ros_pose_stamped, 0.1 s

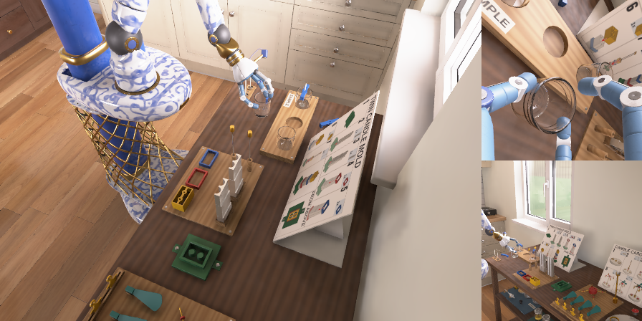R 496 147 112, 73 -7 -68, 25 -90 37, 56, tips 0 -39 147, 25 14 145, -34 23 147. Base. Camera 847 -653 849, -30 55 -78, 88 48 0
pose: {position: {x: 0.4959, y: 0.1470, z: 0.1121}, orientation: {x: 0.897, y: 0.193, z: 0.380, w: 0.122}}
gripper: {position: 0.0563}
thumb: {thumb_x: 0.0000, thumb_y: -0.0391, thumb_z: 0.1468}
index: {index_x: 0.0248, index_y: 0.0141, index_z: 0.1448}
middle: {middle_x: -0.0340, middle_y: 0.0227, middle_z: 0.1467}
base: {forward: 0.0000, left: 0.0000, turn_left: 0.000}

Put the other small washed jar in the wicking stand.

pose: {position: {x: 0.5435, y: 0.1573, z: 0.1249}, orientation: {x: 0.883, y: 0.248, z: 0.386, w: 0.098}}
gripper: {position: 0.0416}
thumb: {thumb_x: 0.0000, thumb_y: -0.0305, thumb_z: 0.1451}
index: {index_x: 0.0246, index_y: 0.0139, index_z: 0.1449}
middle: {middle_x: -0.0261, middle_y: 0.0133, middle_z: 0.1446}
base: {forward: -0.0001, left: 0.0001, turn_left: 0.000}
